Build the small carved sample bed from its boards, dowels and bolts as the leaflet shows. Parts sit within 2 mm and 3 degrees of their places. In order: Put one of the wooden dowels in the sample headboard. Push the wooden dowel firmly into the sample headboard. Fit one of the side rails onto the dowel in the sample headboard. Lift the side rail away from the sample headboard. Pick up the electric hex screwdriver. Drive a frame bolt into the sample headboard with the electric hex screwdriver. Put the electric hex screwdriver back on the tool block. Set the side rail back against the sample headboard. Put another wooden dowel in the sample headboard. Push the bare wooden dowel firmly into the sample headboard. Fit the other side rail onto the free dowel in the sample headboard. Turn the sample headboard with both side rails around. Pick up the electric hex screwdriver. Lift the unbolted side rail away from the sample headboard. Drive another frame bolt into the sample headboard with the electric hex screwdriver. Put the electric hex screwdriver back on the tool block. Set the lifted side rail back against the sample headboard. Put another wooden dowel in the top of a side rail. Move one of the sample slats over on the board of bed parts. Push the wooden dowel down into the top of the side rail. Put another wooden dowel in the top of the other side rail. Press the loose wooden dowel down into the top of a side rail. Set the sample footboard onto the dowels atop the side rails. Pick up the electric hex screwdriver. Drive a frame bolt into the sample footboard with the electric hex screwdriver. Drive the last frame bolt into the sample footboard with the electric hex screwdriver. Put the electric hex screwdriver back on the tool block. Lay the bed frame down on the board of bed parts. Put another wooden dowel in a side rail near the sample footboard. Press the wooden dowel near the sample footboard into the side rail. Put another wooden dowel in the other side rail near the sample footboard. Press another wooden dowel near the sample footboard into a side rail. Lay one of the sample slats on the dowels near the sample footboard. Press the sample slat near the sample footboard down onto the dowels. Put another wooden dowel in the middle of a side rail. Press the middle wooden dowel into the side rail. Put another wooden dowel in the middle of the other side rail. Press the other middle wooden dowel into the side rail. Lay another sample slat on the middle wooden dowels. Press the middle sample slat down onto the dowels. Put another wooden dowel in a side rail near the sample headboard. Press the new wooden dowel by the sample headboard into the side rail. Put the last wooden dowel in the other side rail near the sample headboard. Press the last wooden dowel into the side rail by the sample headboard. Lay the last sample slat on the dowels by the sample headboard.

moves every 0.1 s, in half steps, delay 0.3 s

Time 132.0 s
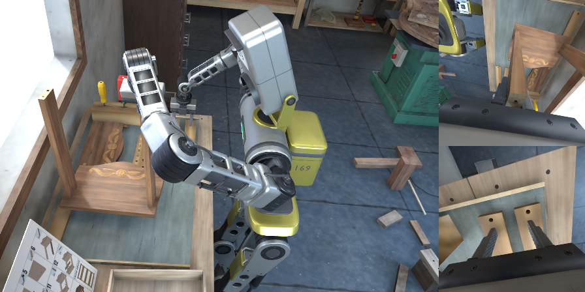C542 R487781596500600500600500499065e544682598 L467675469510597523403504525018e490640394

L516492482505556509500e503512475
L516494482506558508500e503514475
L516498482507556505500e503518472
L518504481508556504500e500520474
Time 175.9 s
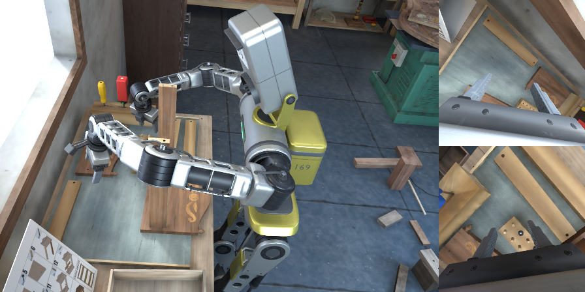C542 R454766566512597521586500450064e513704583 L418733462471595508465481592084e480661406

L434590456483522524500
Re500500500 L435588457483522524500e497578512
L439582459485520523500e503584513
L447572466488516520500e508576519
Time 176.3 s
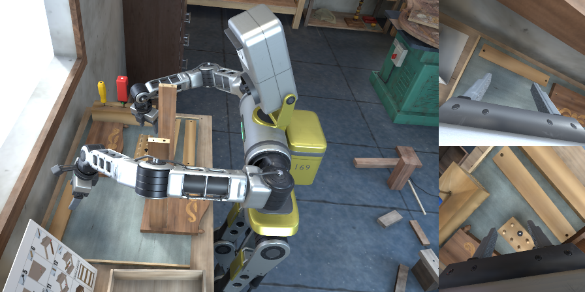C542 R454766566512597521586500450064e513704583 L401756450453588502487491599084e478675408

L460552476493512516500e508554522
L476532486496508511500
L488514494
L496504498498500501500
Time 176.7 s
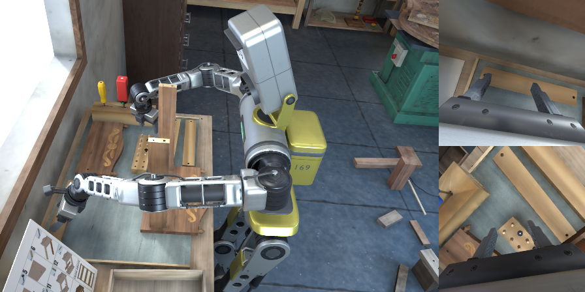C542 R454766566512597521587500450064e513704583 L391770443442582500500499600084e479691412

hold
hold
R499514498500500500460
R497528500498500501460
